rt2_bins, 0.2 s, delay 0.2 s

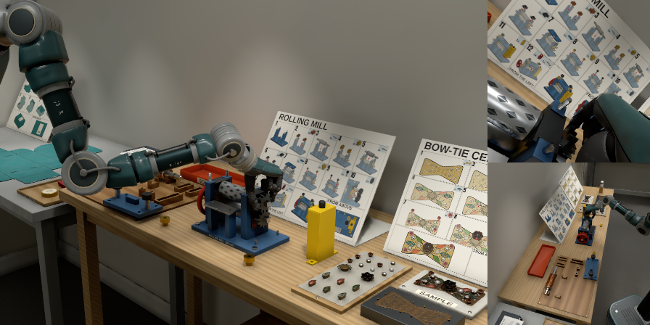R 207 -667 110, 8 -11 -99, 77 -63 14, 25, tips 14 19 124, 15 72 125, 6 45 62, -10 42 56, -21 42 51. Base. Camera -1207 -813 648, 95 13 -29, 14 -99 0

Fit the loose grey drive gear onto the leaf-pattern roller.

0 128 128 128 128 128 128 228 127 121 129 128 134 129 128 128 128 128 128 128 128 128 128 128 128 128
